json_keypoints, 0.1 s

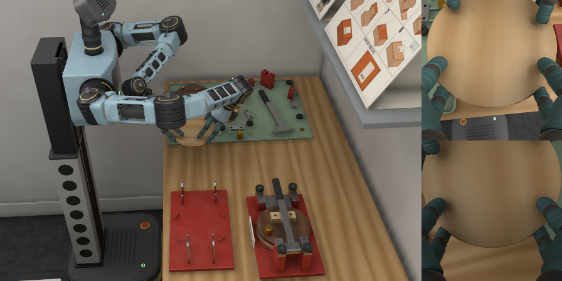R 441 -135 163, -50 15 -85, 28 96 1, 96, tips 19 -56 131, 19 56 131, -19 57 131, -19 -57 131. L 334 -115 164, 66 -6 -75, -10 -100 0, 96, tips 19 56 131, 19 -56 131, -19 -58 131, -19 58 131. Base. Camera 361 -1600 1282, 5 78 -63, 100 -7 0
{"right": {"points": [501.1, -153.3, 265.7, 425.3, -191.0, 162.8, 457.4, -79.7, 163.5], "thumb": [18.6, -56.2, 130.9], "index": [18.6, 55.8, 131.3], "middle": [-18.6, 57.4, 130.7], "ring": [-18.6, -57.5, 130.6]}, "left": {"points": [255.6, -107.7, 254.3, 328.9, -172.8, 164.0, 340.1, -57.3, 164.4], "thumb": [18.6, 56.4, 130.9], "index": [18.6, -55.8, 131.3], "middle": [-18.6, -58.4, 130.5], "ring": [-18.6, 58.2, 130.7]}, "base": [0.0, 0.0, 0.000]}

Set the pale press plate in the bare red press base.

{"right": {"points": [498.0, -151.5, 264.4, 420.9, -189.6, 162.6, 452.9, -77.9, 162.8], "thumb": [18.6, -56.4, 130.9], "index": [18.6, 56.5, 131.3], "middle": [-18.6, 31.9, 132.7], "ring": [-18.6, -32.5, 132.6]}, "left": {"points": [259.0, -108.1, 253.9, 333.3, -173.6, 164.6, 344.7, -57.6, 165.0], "index": [18.6, -56.6, 131.2], "middle": [-18.6, -15.0, 130.0], "ring": [-18.6, 21.7, 130.7]}, "base": [1.8, -7.7, -0.005]}
